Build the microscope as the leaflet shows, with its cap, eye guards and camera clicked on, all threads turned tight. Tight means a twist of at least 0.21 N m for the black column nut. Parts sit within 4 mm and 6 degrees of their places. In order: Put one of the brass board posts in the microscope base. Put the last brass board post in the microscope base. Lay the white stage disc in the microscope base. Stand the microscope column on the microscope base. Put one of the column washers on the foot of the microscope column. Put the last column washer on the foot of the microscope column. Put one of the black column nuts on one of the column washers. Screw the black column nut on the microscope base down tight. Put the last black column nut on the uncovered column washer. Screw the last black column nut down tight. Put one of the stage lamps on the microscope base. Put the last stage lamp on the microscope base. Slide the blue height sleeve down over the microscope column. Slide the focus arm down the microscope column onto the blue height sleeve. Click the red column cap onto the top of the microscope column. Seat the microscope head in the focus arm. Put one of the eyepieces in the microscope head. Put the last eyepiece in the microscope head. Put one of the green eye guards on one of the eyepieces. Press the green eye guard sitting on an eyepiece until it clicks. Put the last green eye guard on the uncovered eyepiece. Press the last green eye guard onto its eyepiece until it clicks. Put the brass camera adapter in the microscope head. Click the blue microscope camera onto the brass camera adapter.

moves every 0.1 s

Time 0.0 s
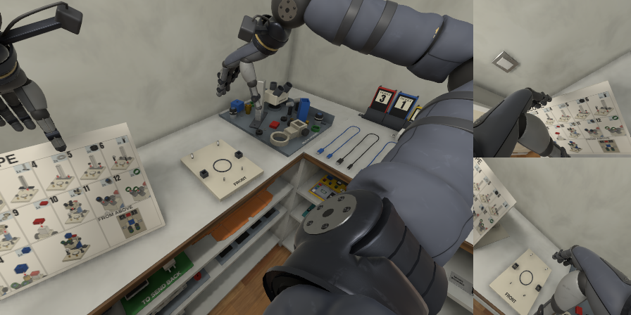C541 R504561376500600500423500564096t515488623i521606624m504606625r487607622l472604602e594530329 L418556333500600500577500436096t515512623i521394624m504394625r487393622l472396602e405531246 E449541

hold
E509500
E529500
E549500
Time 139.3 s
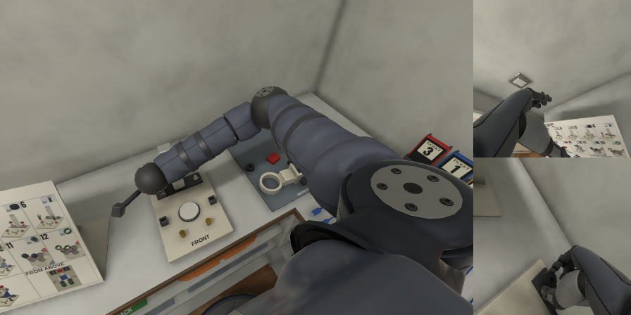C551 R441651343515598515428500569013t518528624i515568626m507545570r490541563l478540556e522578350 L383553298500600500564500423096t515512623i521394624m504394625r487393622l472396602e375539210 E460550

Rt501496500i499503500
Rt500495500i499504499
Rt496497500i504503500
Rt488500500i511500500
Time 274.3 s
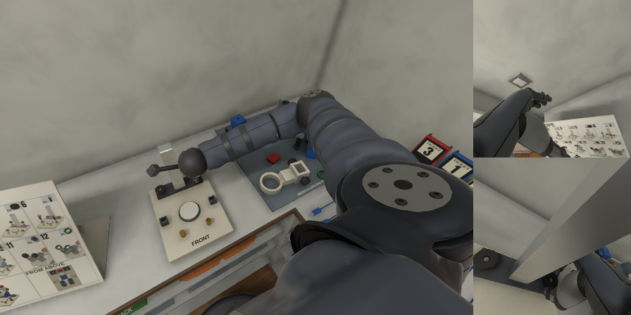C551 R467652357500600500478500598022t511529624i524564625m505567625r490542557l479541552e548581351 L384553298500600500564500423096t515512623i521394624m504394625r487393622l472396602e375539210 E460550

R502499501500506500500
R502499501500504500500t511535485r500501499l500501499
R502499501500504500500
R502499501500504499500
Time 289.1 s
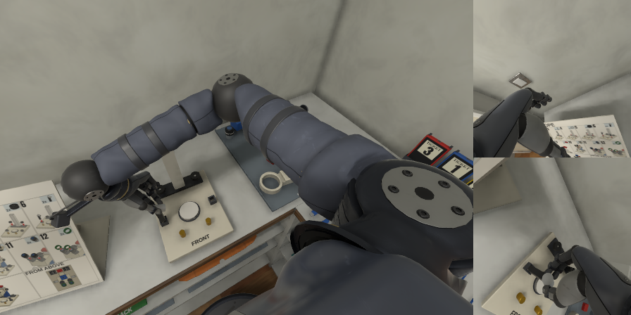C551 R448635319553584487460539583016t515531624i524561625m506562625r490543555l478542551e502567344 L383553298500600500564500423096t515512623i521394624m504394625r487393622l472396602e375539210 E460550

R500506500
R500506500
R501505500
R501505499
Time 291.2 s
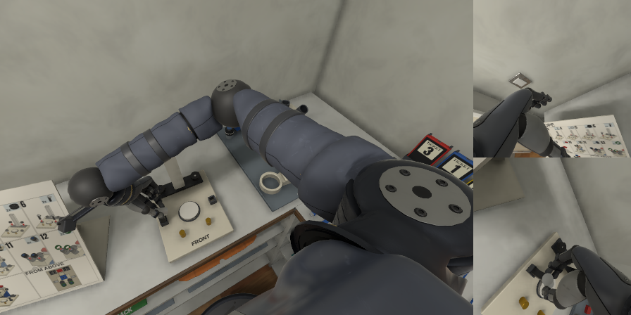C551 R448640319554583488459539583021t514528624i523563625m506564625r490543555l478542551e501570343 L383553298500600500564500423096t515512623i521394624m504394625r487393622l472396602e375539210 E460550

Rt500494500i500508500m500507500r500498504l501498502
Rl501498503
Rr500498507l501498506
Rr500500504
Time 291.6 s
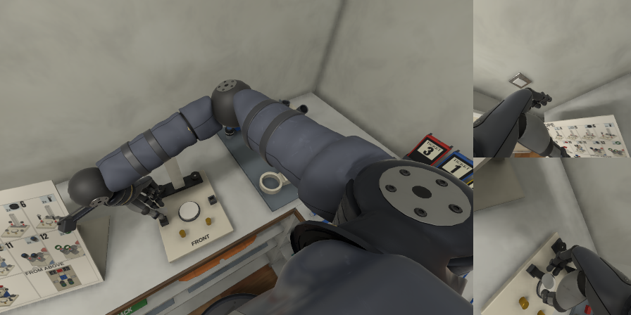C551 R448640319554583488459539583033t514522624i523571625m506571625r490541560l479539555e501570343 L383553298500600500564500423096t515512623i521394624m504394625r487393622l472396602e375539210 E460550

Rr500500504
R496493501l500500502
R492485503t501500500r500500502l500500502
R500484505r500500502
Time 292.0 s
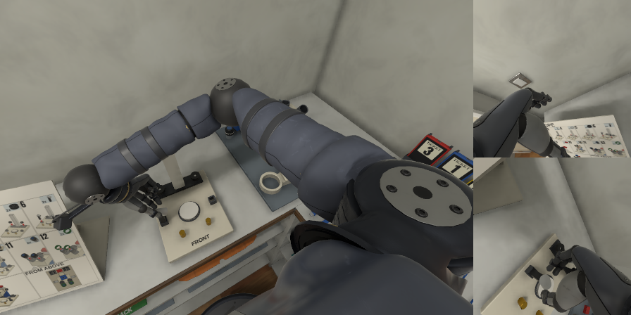C551 R447637320554583488459538583034t515522624i523571625m506571625r490541564l478539558e500568343 L383553298500600500564500423096t515512623i521394624m504394625r487393622l472396602e375539210 E460550

R515489508500501500500
R533493514500505501500r500499501
R547495519501510503500
R555496520502513503500e551495520
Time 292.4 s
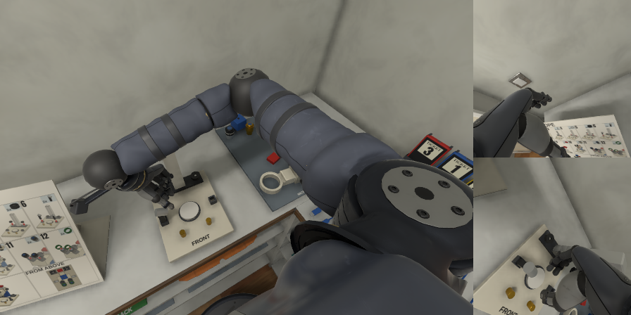C551 R459633325551585485465537586034t515522624i523571625m506571625r490540566l478539559e513566350 L384553298500600500564500423096t515512623i521394624m504394625r487393622l472396602e375539210 E460550

R556496520503515503500e555495517
R554496520503517503500e557495513
R554496519503518503500e557496508
R553496520504518503500e558495504
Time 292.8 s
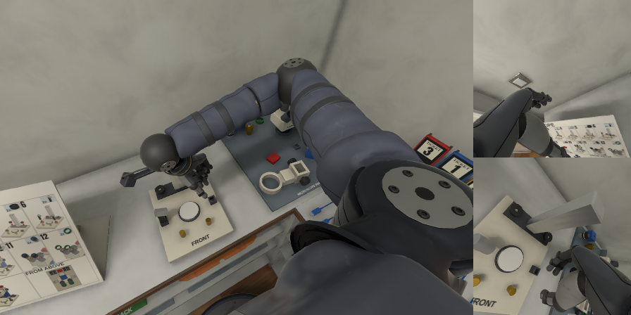C551 R482632333541588477485532594034t515522624i523571625m506571625r490540566l478539559e537564355 L383553298500600500564500423096t515512623i521394624m504394625r487393622l472396602e375539210 E460550

R551496521504518503500e558493500
R548496522504518503500
R546496523505518502500
R544497524505518502500
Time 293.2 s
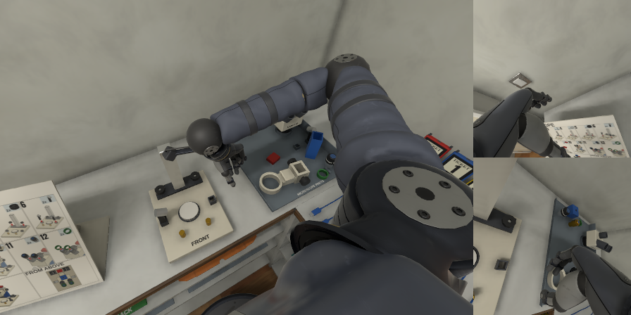C551 R502630342530592473509525596034t515522624i523571625m506571625r490540566l478539559e561562353 L383553298500600500564500423096t515512623i521394624m504394625r487393622l472396602e374539210 E460550

R543497525505518502500
R542496527505519501500
R541496528505519501500
R539497529506518501500
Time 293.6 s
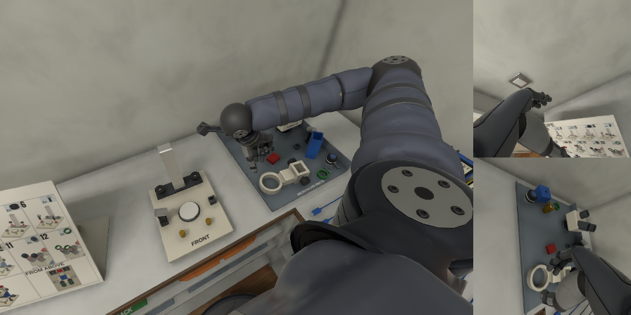C551 R520629353520594473535519592034t515522624i523571625m506571625r490540566l478539559e580560346 L383553298500600500564500423096t515512623i521394624m504394625r487393622l472396602e375539210 E460550

R538497530506518500500
R538496533505518500500
R537496535505518500500
R537496537506518499500
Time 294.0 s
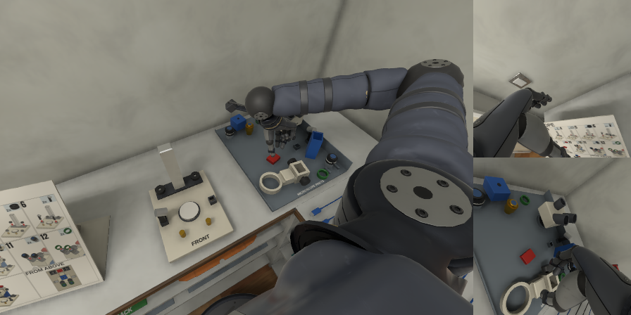C551 R536628367512596476558513581034t515522624i523571625m506571625r490540566l478539559e592558339 L383553298500600500564500423096t515512623i521394624m504394625r487393622l472396602e375539210 E460550

R538497538506518499500
R538496540506518499500
R539496540506517498500
R539498540505516498500
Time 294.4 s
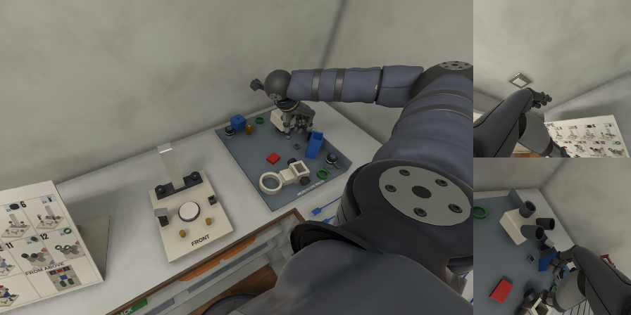C551 R552626384508598481577506563034t515522624i523571625m506571625r490540566l478539559e596557336 L383553298500600500564500423096t515512623i521394624m504394625r487393622l472396602e375539210 E460550

R539502540504515498500
R539509537504512498500e497499504
R539516534503508498500
R532519526502504499500
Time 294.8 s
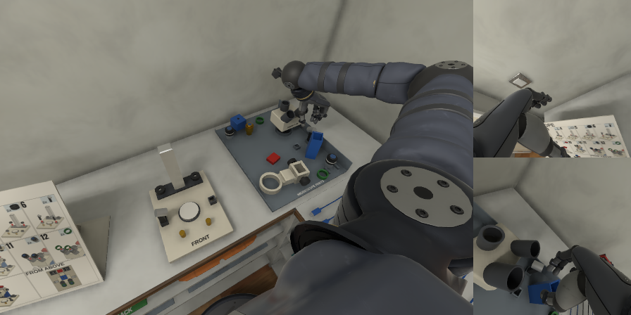C551 R569630400508598484588501548034t515522624i523571625m506571625r490540566l478539559e594558337 L383553298500600500564500423096t515512623i521394624m504394625r487393622l472396602e375539210 E460550

R523519517
R512512508
hold
R500500500
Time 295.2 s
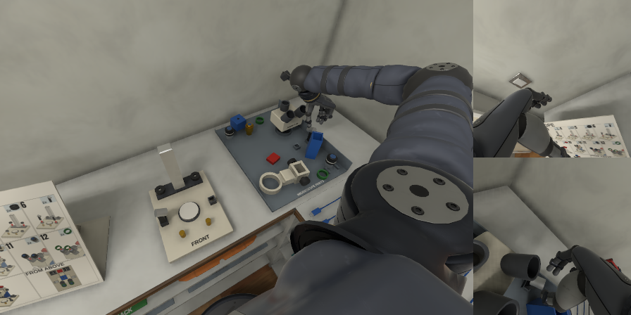C551 R576635405508599485588501547034t515522624i523571625m506571625r490540566l478539559e593559338 L383553298500600500564500423096t515512623i521394624m504394625r487393622l472396602e374539209 E460550

hold
R500501500
R499509500
R499518501
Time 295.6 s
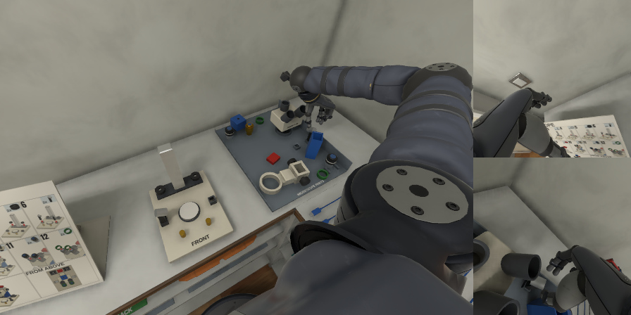C551 R576636405508599485588500547034t515522624i523571625m506571625r490540566l478539559e593559338 L383553298500600500564500423096t515512623i521394624m504394625r487393622l472396602e375539210 E460550

R499521501501500500500
R499517500
R500510500
R500503500500500500500
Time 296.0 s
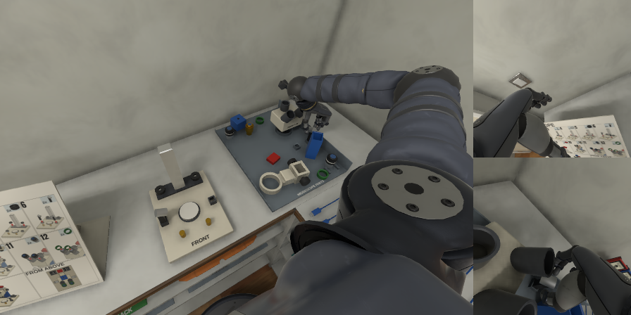C551 R576644405508599486588500547034t515522624i523571625m506571625r490540566l478539559e591561339 L383553298500600500564500423096t515512623i521394624m504394625r487393622l472396602e375539209 E460550

hold
Rt500503500i500497500m500498500
Rt500505500i500495500m500496500
R500500500t500505500i500495500m500496500
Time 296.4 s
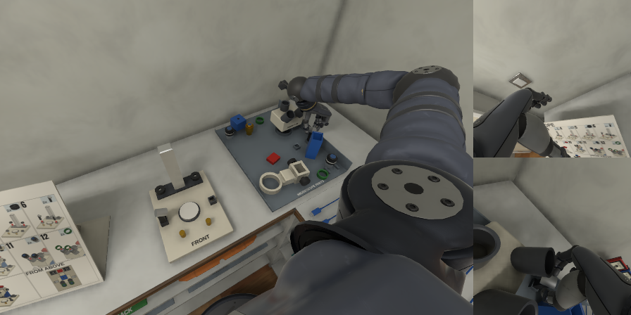C551 R576644405508599485588500547027t515526624i523567625m506568625r490540566l478539559e591561340 L383553298500600500564500423096t515512623i521394624m504394625r487393622l472396602e375539210 E460550

Rt500505500i500495500m500496500
Rt500504500i500495500m500496500
Rt500504500i500495500m500496500
Rt500502500m500495500
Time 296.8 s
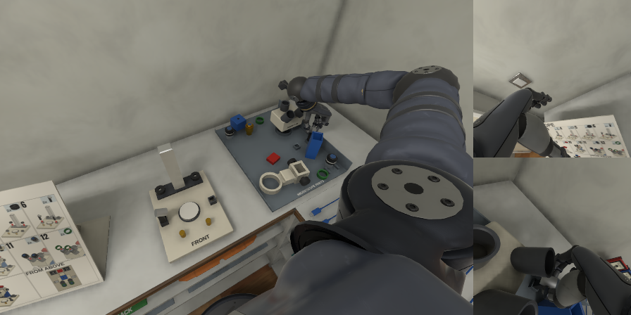C551 R576644405508599485588500547019t515529625i524563626m506564625r490540566l478539559e591561340 L383553298500600500564500423096t515512623i521394624m504394625r487393622l472396602e375539210 E460550

Rt500499500i500500499m500495500
Rt500507498i500496499m500498499
Rt501517495i499493498m500496498r500500497l501500498
Rt502524492i498489497m500493496
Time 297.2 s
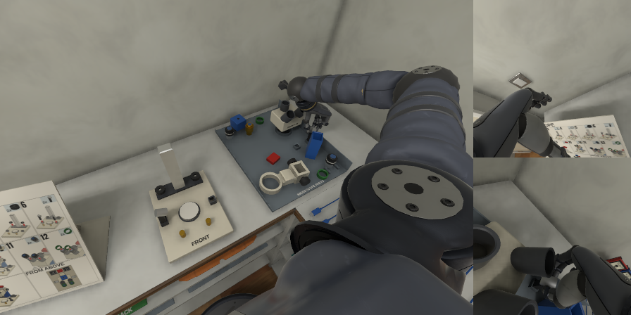C551 R576644405508599485588500547017t515530624i524562625m506563625r490540564l479539558e591561340 L383553298500600500564500423096t515512623i521394624m504394625r487393622l472396602e375539210 E460550

Rm500491496r500500497l501501497
Ri498488496r500500497
R500496500l501500498
R500491500r500500497l500500498
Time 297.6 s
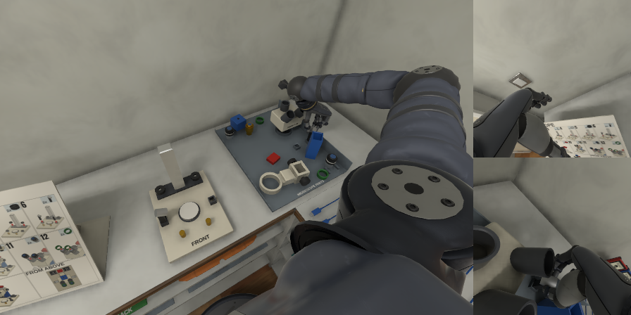C551 R576643405508599485588500547016t515531624i524562625m507562625r490540561l479540555e591561339 L383553298500600500564500423096t515512623i521394624m504394625r487393622l472396602e375539209 E460550

R500487500
R500485499r500501497l500500498
R500485499
R500488500t503521493r500501498l500501498
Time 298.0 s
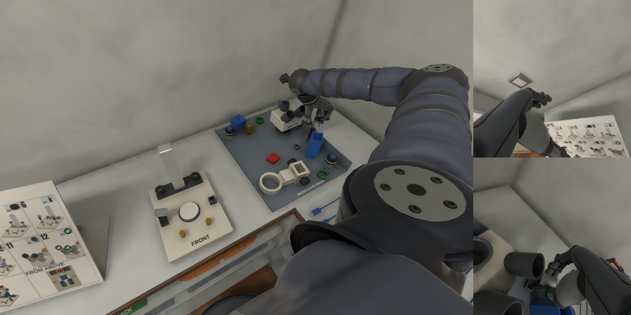C551 R576637405508599486588500547016t515531624i524561625m507562625r490541558l479540553e593560338 L383553298500600500564500423096t515512623i521394624m504394625r487393622l472396602e375539210 E460550

R500493500
hold
Rr500501499l500501499
hold
R500499500
R500488500500499500500m499490496r499501499
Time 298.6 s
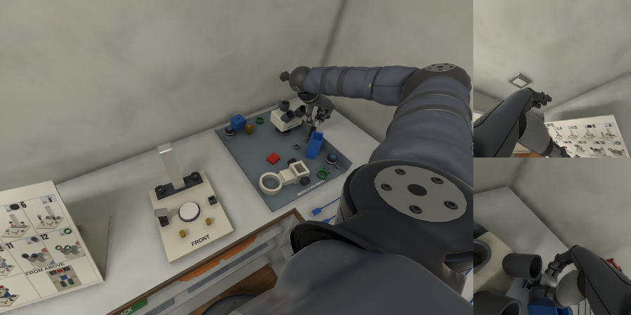C551 R576636405508599485588500547016t515531624i524562625m507562625r490542557l478542551e593559338 L383553298500600500564500423096t515512623i521394624m504394625r487393622l472396602e375539210 E460550

R499474500500498500500
R497460497500494500500
R493452494500489500500
R486450488500486500500
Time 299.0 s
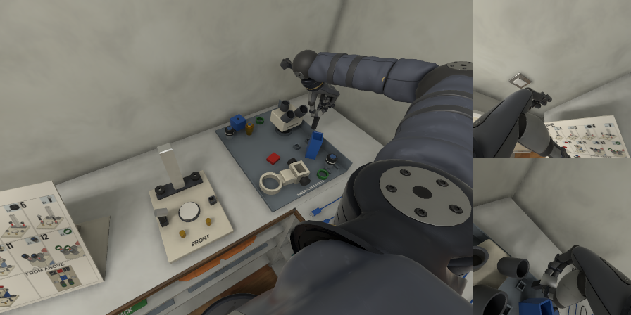C551 R574621404509599486583500555016t515531624i524561625m506562625r489543556l478542551e598556334 L383553298500600500564500423096t515512623i521394624m504394625r487393622l472396602e375539209 E460550

R477454482500484500500
R468467476500483501500
R462480472500482501500
R460493469500482500500
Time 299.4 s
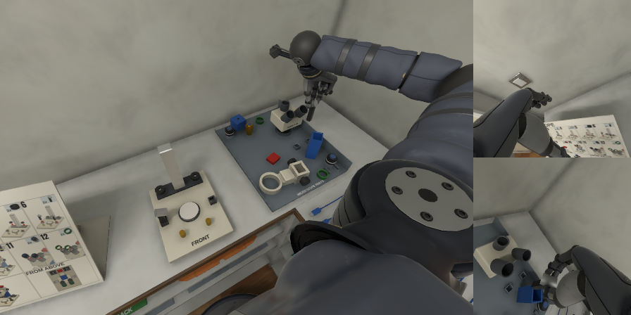C551 R562606395512599490567500574016t515531624i524561625m506562625r489543556l478542551e602555330 L383553298500600500564500423096t515512623i521394624m504394625r487393622l472396602e375539210 E460550

R459503469500481500500
R460509470499481501500
R462512471499481501500
R463513471499482501500
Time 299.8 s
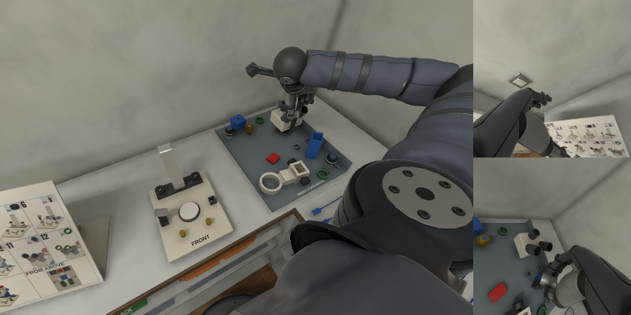C551 R545609382514599494544500590016t515531624i524561625m506562625r489543556l478542551e602555330 L383553298500600500564500423096t515512623i521394624m504394625r487393622l472396602e375539210 E460550

R463513471500482501500
R463512471500481501500
R463512471499481501500e488501511 Le501500500
R463513471499481501500
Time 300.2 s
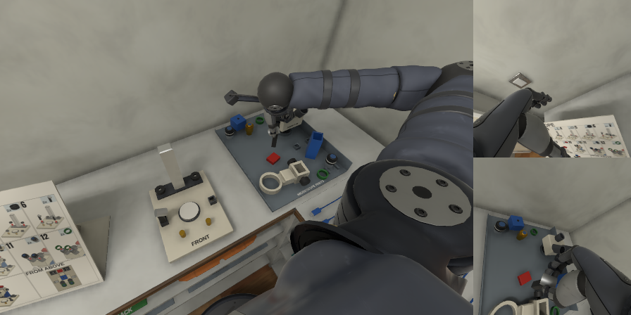C551 R529614370514599497518500598016t515531624i524561625m506562625r489543556l478542551e597556334 L383553298500600500564500423096t515512623i521394624m504394625r487393622l472396602e375539210 E460550

R462512472500482501500
R461514469499482501500
R459514469500481501500
R458514468500482501500
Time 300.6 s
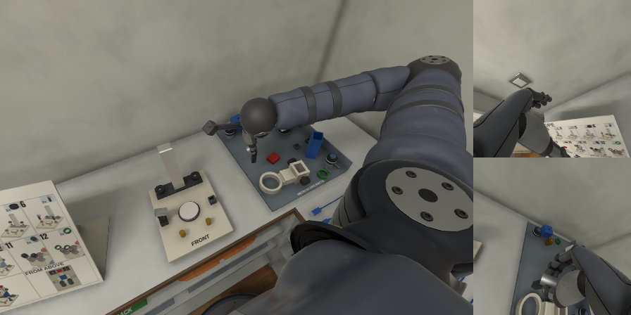C551 R512619358514599501490500600016t515531624i524561625m506562625r489543556l478542551e588558342 L383553298500600500564500423096t515512623i521394624m504394625r487393622l472396602e375539210 E460550

R458514467499483501500e461507521
R458514467499484501500e456507520
R458514468500485501500e452510518
R459514468500488500500e449514516
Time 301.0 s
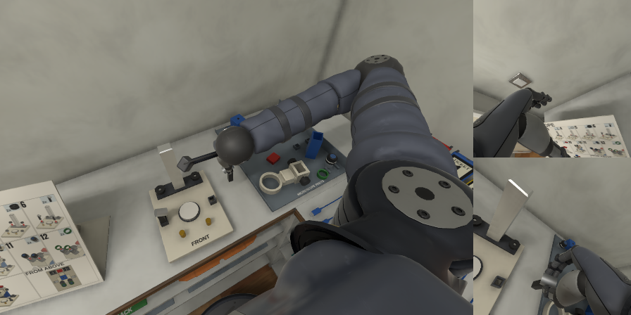C551 R494626344512599504467500594016t515531624i524561625m506562625r489543556l478542551e569562351 L383553298500600500564500423096t515512623i521394624m504394625r487393622l472396602e375539209 E460550

R462513471500492500500e448514512
R473515479
R486517489
R495512495
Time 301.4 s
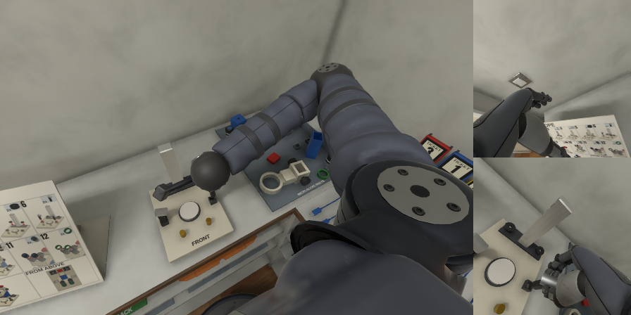C551 R482632335512599505460500592016t515531624i524561625m506562625r489543556l478542551e553568354 L384553298500600500564500423096t515512623i521394624m504394625r487393622l472396602e375539210 E460550

R499505499
hold
hold
hold
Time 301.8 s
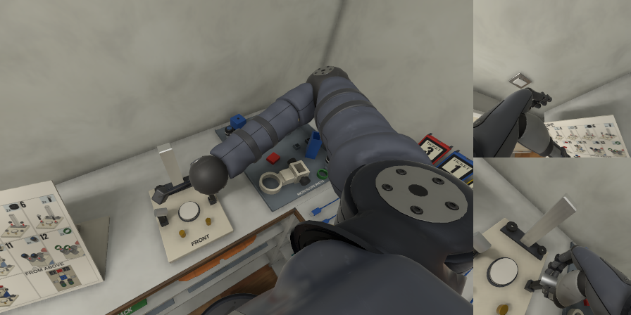C551 R482634335512599505460500592016t515531624i524561625m506562625r489543556l478542551e551569354 L383553298500600500564500423096t515512623i521394624m504394625r487393622l472396602e375539209 E460550

R500501500499499500500
R500503501498498501500
R500505501
R501505500
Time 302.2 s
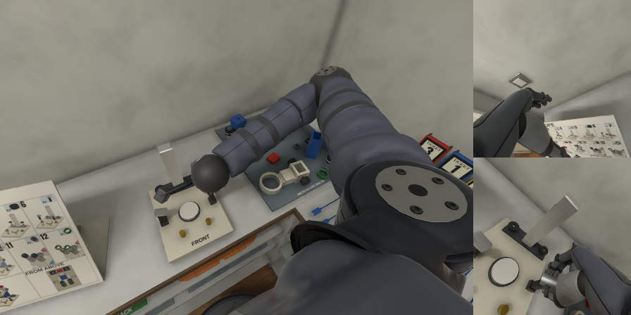C551 R481635335511599503459502591016t515531624i524561625m506562625r489543556l478542551e553569354 L383553298500600500564500423096t515512623i521394624m504394625r487393622l472396602e375539210 E460550

R500505500t504520494i498487496
R500505500
R500506500
R500506499
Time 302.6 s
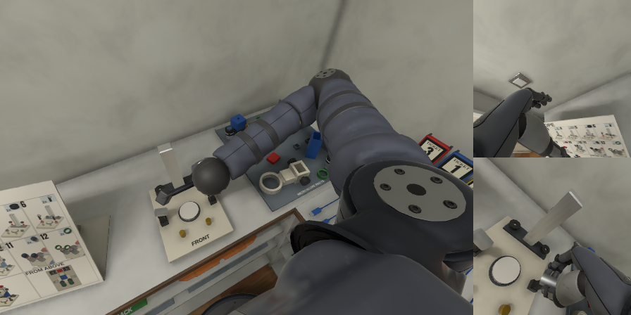C551 R482637335511599503459502591016t516530625i523561626m506561625r489543556l478542551e553570354 L383553298500600500564500423096t515512623i521394624m504394625r487393622l472396602e375539210 E460550

R500505500m499492496
R500505500t502522492
R500505500
R500505500
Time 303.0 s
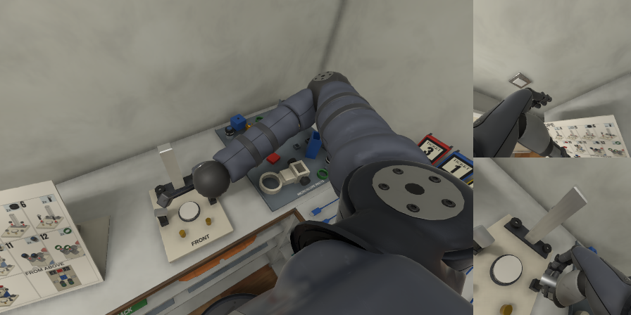C551 R482639335511599503459502591016t516530624i523561626m506561625r489543556l478542551e553571353 L383553298500600500564500423096t515512623i521394624m504394625r487393622l472396602e375539209 E460550

R500503500
Rt502521493
hold
hold
Rt501513496i499492497m500495498
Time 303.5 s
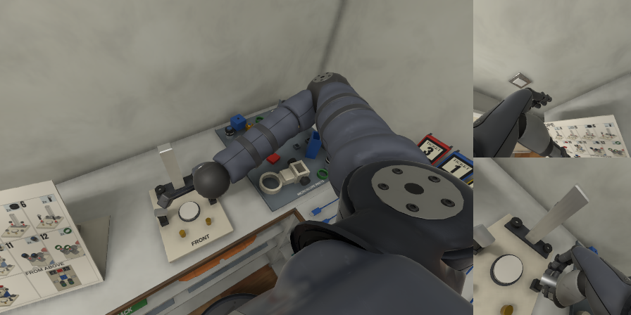C551 R481640335511599503459502591016t516530624i523561626m506561625r489543556l478542551e553572353 L383553298500600500564500423096t515512623i521394624m504394625r487393622l472396602e375539210 E460550

Rt500502500i500499500m500499500
Rt500499500i500501500m500501500
Rt500498500i500503500m500503500
Rt501497500i500504500m500504500
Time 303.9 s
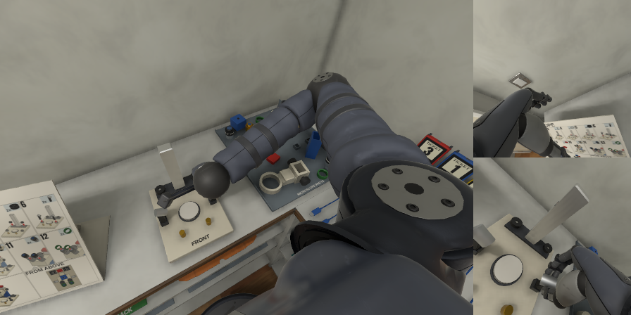C551 R481640335511599503459502591020t515528625i524563626m506563625r489543556l478542551e553572353 L383553298500600500564500423096t515512623i521394624m504394625r487393622l472396602e375539210 E460550

Rt500495500i500508500m500506500r500499501l500499501
Rt500494500i500508500m500506500r501497503l500500503
Rt500496499r500498506l500499504
Rt500499500i500502500l501497504
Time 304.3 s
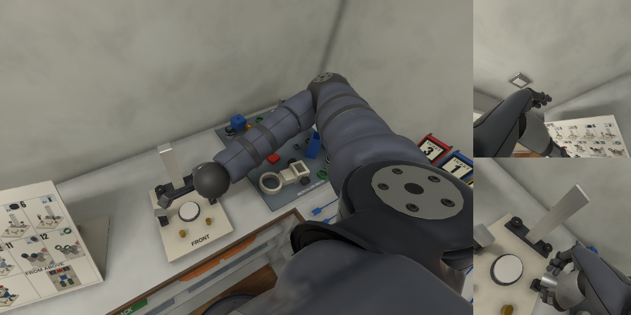C551 R481640335511599503459502591034t515522624i524571626m506570625r490540559l478541554e553572353 L383553298500600500564500423096t515512623i521394624m504394625r487393622l472396602e375539210 E460550

R500500500r500500503l501498504
R500496500t500494500i500505499m500507500r500500502l501499504
R500486500t500493500i500507500m500508501r500500502
R501475501i500506500m500507500r500500502e503484503
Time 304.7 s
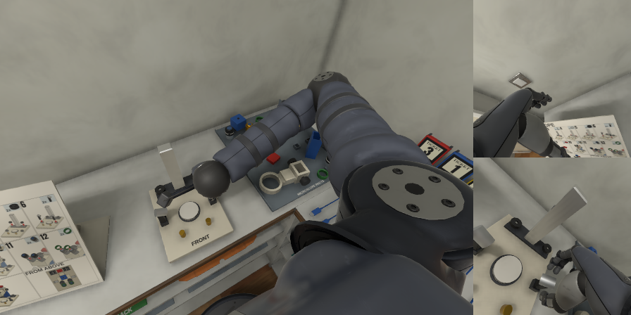C551 R481638335511599503459502591043t515518624i524576625m506576625r490540563l479539559e553571353 L383553298500600500564500423096t515512623i521394624m504394625r487393622l472396602e375539209 E460550

R502469502500499500500r500500502
R507472507499498501500r500500502
R517481517499496502500t500499500
R527490528498493503500
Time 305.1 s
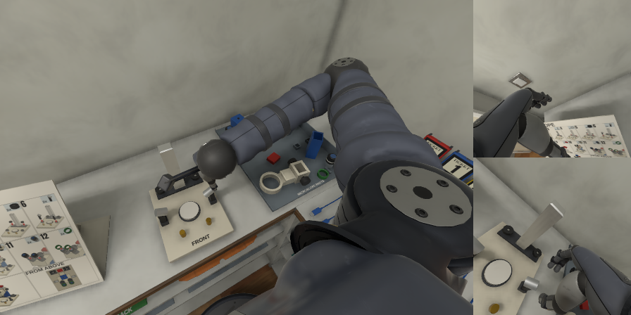C551 R485627339509600503456502590049t515515625i524579626m506579625r490540566l479539559e562563353 L384553298500600500564500423096t515512623i521394624m504394625r487393622l472396602e375539210 E460550

R534495536497491505500
R537496540497489506500
R538496541497488506500
R538496540496487506500
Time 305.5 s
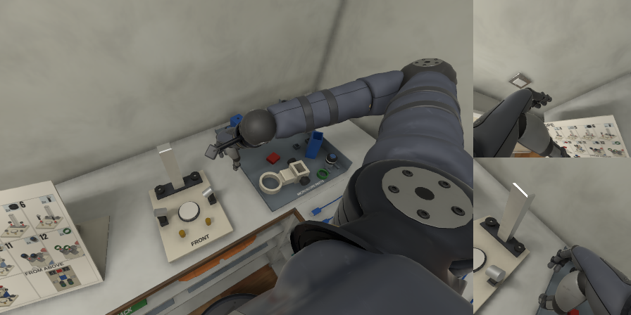C551 R499625354502600499442502582049t515515625i524579626m506579625r490540566l479539559e592558339 L383553298500600500564500423096t515512623i521394624m504394625r487393622l472396602e374539209 E460550

R540496539496487506500
R541496537496487506500
R542496533495487506500
R543496530495487505500
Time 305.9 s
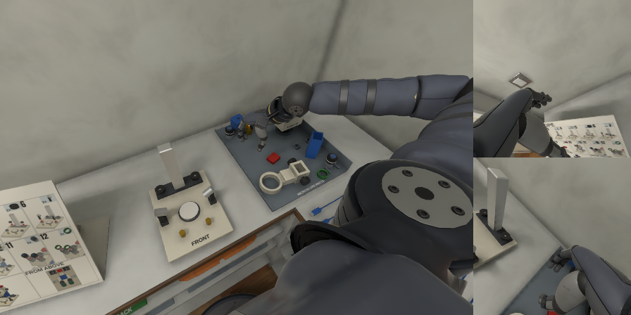C551 R515624368496600493430502571049t515515625i524579626m506579625r490540566l479539559e607555324 L383553298500600500564500423096t515512623i521394624m504394625r487393622l472396602e375539210 E460550

R545496527495486505500e513501482 Le500500501
R547497523495486505500
R548496520494486505500
R551497517494486504500
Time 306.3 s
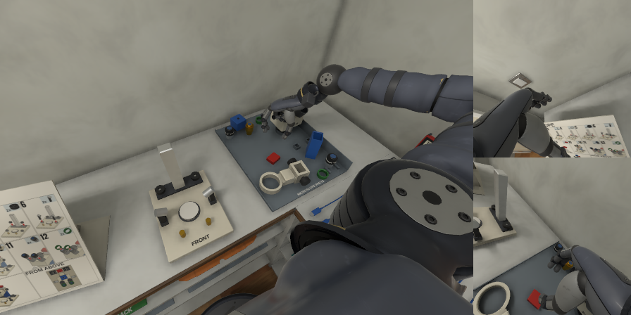C551 R537622380490598482416502554049t515515625i524579626m506579625r490540566l479539559e612555318 L383553298500600500564500423096t515512623i521394624m504394625r487393622l472396602e375539210 E460550

R551496515494486504500
R552496513494487503500
R552496512495489503500
R552498512496490502500
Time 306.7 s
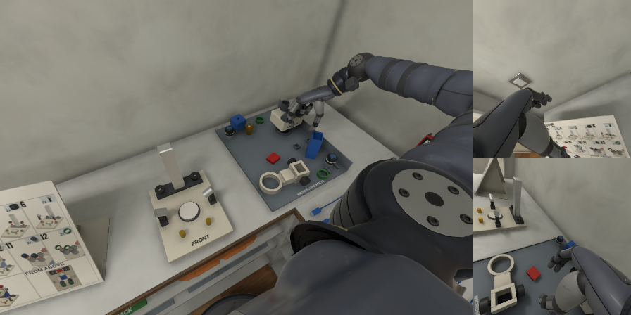C551 R559620385489595472407500538049t515515625i524579626m506579625r490540566l479539559e610556319 L383553298500600500564500423096t515512623i521394624m504394625r487393622l472396602e375539210 E460550

R545506510496492501500
R534515508497495500500
R520522505
R509523502
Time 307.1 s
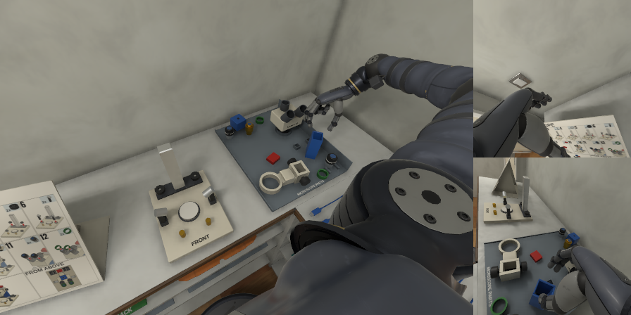C551 R574626388490594467405500530049t515515625i524579626m506579625r490540566l479539559e606556326 L383553298500600500564500423096t515512623i521394624m504394625r487393622l472396602e375539209 E460550

R503515500
hold
hold
hold
